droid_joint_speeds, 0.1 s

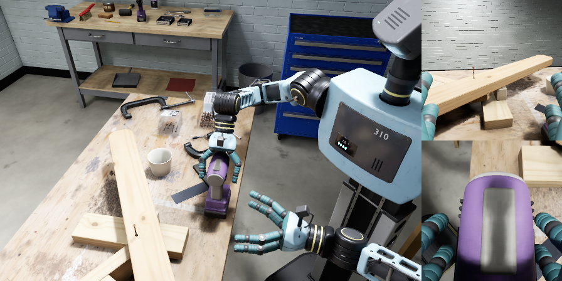R joints -20 57 24 140 76 -80 75, 388 -256 1047, 39 39 -83, 74 -67 3, 84, tips 19 -50 131, 19 50 131, -19 50 131, -19 -49 131. L joints 74 52 -101 129 136 30 24, 464 -26 1131, 61 -79 0, -79 -61 0, 112, tips 19 66 131, 19 -66 131, -19 -66 131, -19 66 131. Torso joints 774. Camera 788 322 1734, -43 -66 -62, -84 54 0

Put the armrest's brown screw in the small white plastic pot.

[1.02, 0.79, -0.72, -0.16, 0.44, -0.08, 0.65, 0.25, 0.000, 0.000, 0.000, 0.000, 0.000, 0.000, 0.000, 0.000, 0.000, 0.000, 0.000, 0.000, 0.00, 0.00, 0.00, -0.01, -0.01, -0.01, 0.01, 0.00, 0.000, 0.000, 0.000, 0.000, 0.000, 0.000, 0.000, 0.000, 0.000, 0.000, 0.000, 0.000, 0.000]
